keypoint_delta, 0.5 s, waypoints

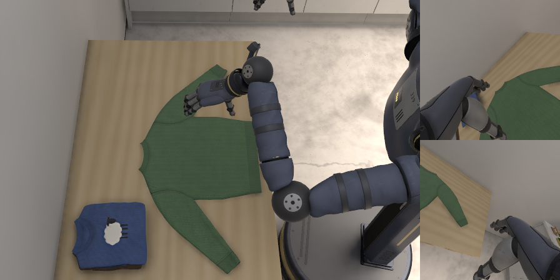R 254 1066 1194, -1 100 0, -98 -1 18, 96, tips 15 -12 123, 21 106 124, 4 106 125, -13 107 122, -28 104 102. L 47 1047 775, 0 100 0, 98 0 -18, 96, tips 15 12 123, 21 -106 124, 4 -106 125, -13 -107 122, -28 -104 102. Base. Camera 1327, 4 84 54, 100 -4 0

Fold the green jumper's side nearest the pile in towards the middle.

R497501500500500499500501499 L496502500502499500502500500 B629504539
